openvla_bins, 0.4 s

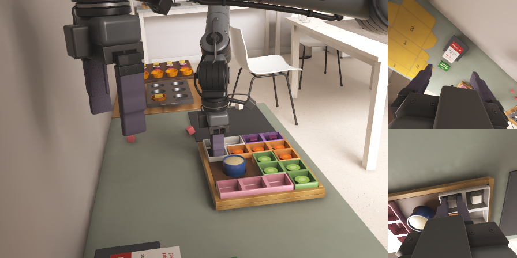R 62 59 1021, 6 91 41, -12 -40 91, 24. L -101 -20 498, 4 93 36, -56 -28 78, 94. Base. Camera 517, -7 -91 -41

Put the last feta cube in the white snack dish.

128 101 123 128 126 127 65 128 128 128 128 128 128 255 128 128 128
